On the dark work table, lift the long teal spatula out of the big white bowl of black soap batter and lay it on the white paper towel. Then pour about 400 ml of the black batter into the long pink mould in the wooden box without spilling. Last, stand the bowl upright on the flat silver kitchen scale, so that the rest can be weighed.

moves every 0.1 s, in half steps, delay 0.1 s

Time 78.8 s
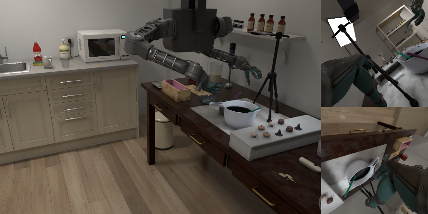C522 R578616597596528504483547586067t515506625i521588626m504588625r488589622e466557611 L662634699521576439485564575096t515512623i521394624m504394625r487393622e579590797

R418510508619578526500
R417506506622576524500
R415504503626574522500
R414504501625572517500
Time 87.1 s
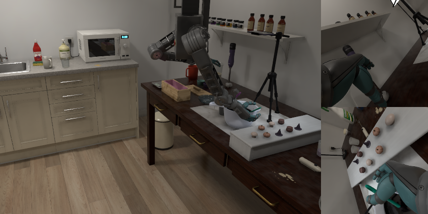C522 R634645598588505547525578443049t515514625i521578626m504577625r488578622e540549576 L614642809564576493426564519096t515512623i521394624m504394625r487393622e491599777

R518502510t500504500i500494500m500495500r500495500
Rt500504500i500494500m500495500r500495500
Rt500505500i500494500m500495500r500495500
Rt500505500i500494500m500495500r500495500
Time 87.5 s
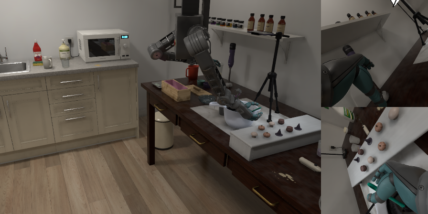C522 R637646600588506547525578443037t515519625i521571626m504571625r488572622e543551576 L614642809564576493426564519096t515512623i521394624m504394625r487393622e491599777

R500500500t500505500i500494500m500495500r500495500
Rt500505500i500494500m500495500r500495500
Rt500505500i500494500m500495500r500495500
Rt500506500i500494500m500495500r500494500
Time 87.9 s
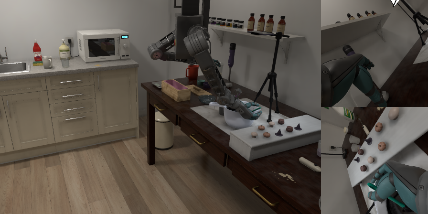C522 R637645600588506547525578443024t515525625i521563626m504564625r488566622e543551576 L614642809564576493426564519096t515512623i521394624m504394625r487393622e491599777

Rt500506500i500494500m500495500r500494500
Rt500506500i500494500m500495500r500494500
Rt500506500i500493500m500494500r500494500
Rt500506500i500493500m500494500r500494500
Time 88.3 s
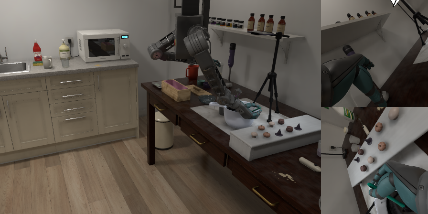C522 R637646600588506547525578443011t515532625i521556626m504558626r488558622e543551576 L614642809564576493426564519096t515512623i521394624m504394625r487393622e491599777

Rt500506500m500494500r500494500
Rt500506498i500495498m500498499r500492500
Rt501519493i499488495m500496497r500496498
Rt503531485i498483491m500494495r501494497
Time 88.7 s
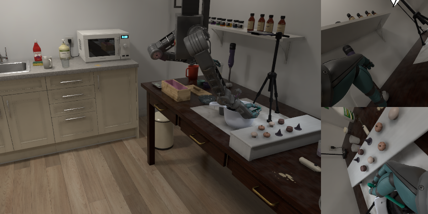C522 R637646600588506547525578443003t515534625i521552626m504553625r487552623e543551576 L614642809564576493426564519096t515512623i521394624m504394625r487393622e491599777

Rt504533484i498481491m500493496r501493497
Ri497481491m501493497r501495498
Rr501494497
Rt503530485i497479490
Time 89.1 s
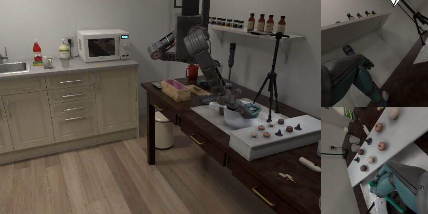C522 R637646600588506547525578443000t516538624i522551626m504552624r487551622e543551576 L614642809564576493426564519096t515512623i521394624m504394625r487393622e491599777

R502496499
R502492496
R505484492
R505476490
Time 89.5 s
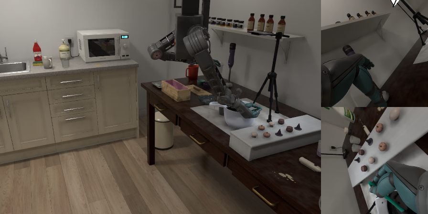C522 R637644600588506547525578443000t516538624i522551626m505551624r487551621e542551576 L614642809564576493426564519096t515512623i521394624m504394625r487393622e491599777

R509466485
R513460483498498501500
R520452479498496501500
R524444478498496501500e467482511
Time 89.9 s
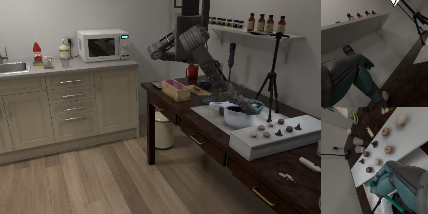C522 R640637597588506547525578443000t516538624i522551626m505551624r487551621e538547577 L614642809564576493426564519096t515512623i521394624m504394625r487393622e491599777

R528438476496494500500e465486512
R530438477496492500500
R533438482495490503500
R538438493493488504500
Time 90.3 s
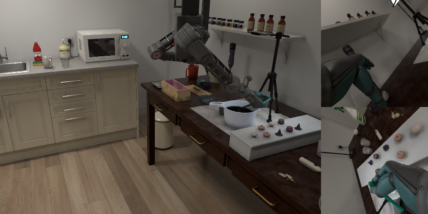C522 R645625592585508551527576442000t516538624i522551626m505551624r487551621e531544579 L614642809564576493426564519096t515512623i521394624m504394625r487393622e491599777

R542440507493482507500
R546440519491478508500
R550442524491476508500
R546448526491478508500
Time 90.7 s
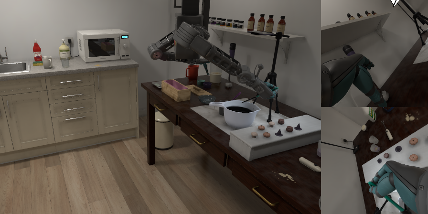C522 R654613594577516561531574441000t516538624i522551626m505551624r487551621e531543580 L614642809564576493426564519096t515512623i521394624m504394625r487393622e491599777

R535458519494482506500
R523474511496488505500
R513486506
hold
